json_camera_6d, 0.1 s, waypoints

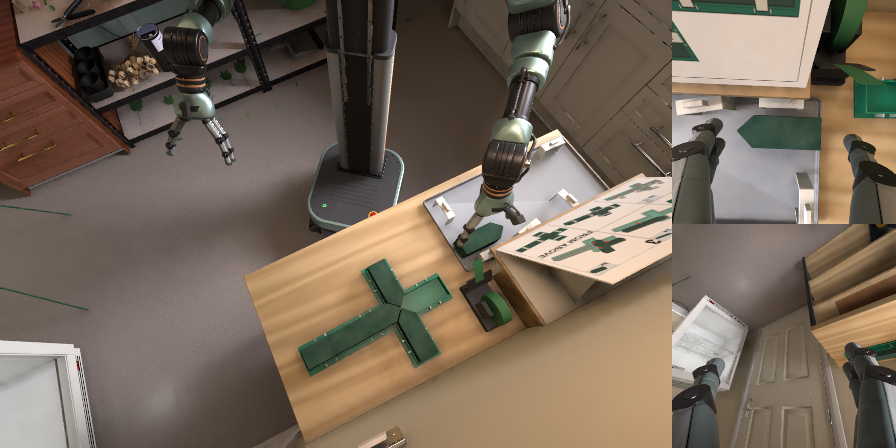R -330 -170 843, -9 84 54, 99 13 -4, 126, tips 0 -75 146, 12 74 147, -12 74 147. L 378 14 870, 19 60 78, -91 41 -9, 126, tips 0 75 145, 12 -74 147, -12 -74 147. Base. Camera 943, -7 -36 -93
{"right": {"position": [-0.330, -0.170, 0.843], "rotation": [0.109, -0.533, 0.839, 0.990, 0.135, -0.043], "gripper": 0.126, "thumb": [0.000, -0.075, 0.146], "index": [0.012, 0.074, 0.147], "middle": [-0.012, 0.074, 0.147]}, "left": {"position": [0.378, 0.014, 0.870], "rotation": [0.377, 0.685, -0.624, -0.906, 0.414, -0.093], "gripper": 0.126, "thumb": [0.000, 0.075, 0.145], "index": [0.012, -0.074, 0.147], "middle": [-0.012, -0.074, 0.147]}, "base": [0.000, 0.000, 0.000]}

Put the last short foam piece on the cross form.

{"right": {"position": [-0.329, -0.171, 0.843], "rotation": [0.109, -0.533, 0.839, 0.990, 0.134, -0.044], "gripper": 0.126, "thumb": [0.000, -0.075, 0.146], "index": [0.012, 0.074, 0.147], "middle": [-0.012, 0.074, 0.147]}, "left": {"position": [0.379, 0.017, 0.878], "rotation": [0.376, 0.682, -0.627, -0.905, 0.416, -0.091], "gripper": 0.126, "thumb": [0.000, 0.075, 0.145], "index": [0.012, -0.074, 0.147], "middle": [-0.012, -0.074, 0.147]}, "base": [0.000, 0.000, 0.000]}
